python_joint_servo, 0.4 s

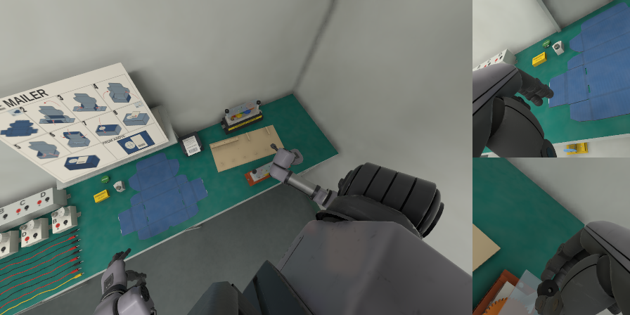R joints -30 18 109 -17 -95 118, 190 -459 909, 1 1 -100, -34 -94 -1, 17, tips 15 31 124, 22 62 125, 5 64 125, -12 41 57, -27 38 52. L joints -20 24 124 14 -65 14, 381 347 1005, 0 0 -100, -100 0 0, 96, tips 15 12 123, 26 -105 124, 5 -106 125, -16 -106 122, -40 -102 103. Torso joints 642. Base. Camera 198 -42 1729, 24 -27 -93, -74 -67 0
right.servo_j([-0.526, 0.308, 1.902, -0.295, -1.652, 2.061])
right.gripper.move(0.017)
right.move_thumb(0.015, 0.031, 0.124)
right.move_index(0.022, 0.062, 0.125)
right.move_middle(0.005, 0.064, 0.125)
right.move_ring(-0.012, 0.041, 0.057)
right.move_little(-0.027, 0.038, 0.052)
left.servo_j([-0.347, 0.411, 2.163, 0.241, -1.141, 0.247])
left.gripper.move(0.096)
left.move_thumb(0.015, 0.012, 0.123)
left.move_index(0.026, -0.105, 0.124)
left.move_middle(0.005, -0.106, 0.125)
left.move_ring(-0.016, -0.106, 0.122)
left.move_little(-0.040, -0.102, 0.103)
torso.move(0.642)
base.move(0.000, 0.000, 0.000)

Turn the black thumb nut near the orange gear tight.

right.servo_j([-0.406, 0.323, 1.838, -0.147, -1.893, 2.349])
right.move_thumb(0.015, 0.030, 0.124)
right.move_index(0.022, 0.063, 0.125)
right.move_middle(0.005, 0.065, 0.125)
right.move_ring(-0.012, 0.042, 0.058)
right.move_little(-0.027, 0.038, 0.053)
left.servo_j([-0.347, 0.414, 2.162, 0.244, -1.141, 0.249])
